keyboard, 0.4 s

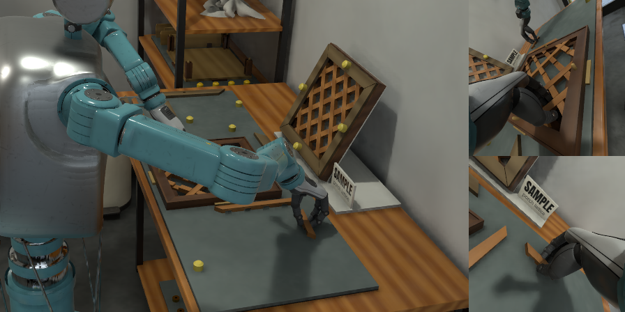R 246 938 1408, 0 100 0, 96 0 26, 11, tips 15 33 124, 21 60 125, 4 59 125. L -109 933 1681, 0 100 0, -89 0 45, 22, tips 15 -28 124, 21 -65 125, 3 -66 125. Base. Camera 965, 4 48 88, 100 -8 0

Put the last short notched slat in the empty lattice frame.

R> r16 x11 L> r16 z3 thumb 1 1 0 index 0 -1 0 middle 1 -1 0
